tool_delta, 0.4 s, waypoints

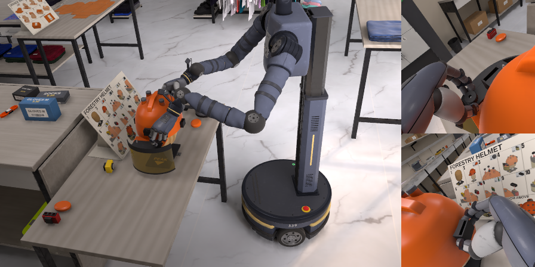R -244 938 1621, -23 42 -88, -97 0 25, 29, tips 16 25 124, 25 69 125, 8 69 125, -10 43 56, -22 42 51. L -270 964 1325, -26 96 4, 59 13 79, 23, tips 16 -28 124, 24 -66 125, 6 -66 125, -10 -40 65, -21 -39 59. Base. Camera 1163, -5 58 81, 100 9 0

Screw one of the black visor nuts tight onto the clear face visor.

R500500500500500500485t505544479i496475491m498478491r500499500l500500500 L499500500504497486482t500489497i499506499m500505499r500500499l500500499
